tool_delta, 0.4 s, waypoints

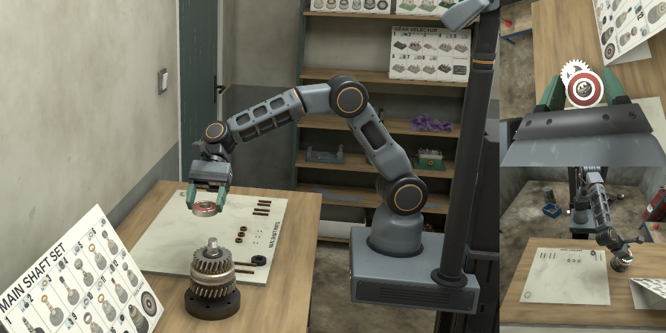R -94 549 1270, -14 62 -77, -98 0 18, 61. Base. Camera 793, 1 34 94, 100 -2 0

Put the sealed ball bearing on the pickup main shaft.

R516468553502500498490 B500500500
